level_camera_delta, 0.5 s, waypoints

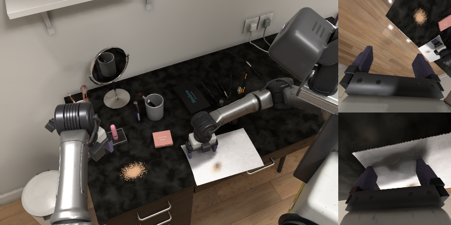R 108 1055 654, 1 100 0, 95 -1 30, 93. L -215 695 406, 0 100 0, 60 0 80, 94. Base. Camera 1809, -2 78 63, 100 2 0

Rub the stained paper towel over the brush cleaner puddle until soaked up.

R486502492500498499501 L500500500 B500500500
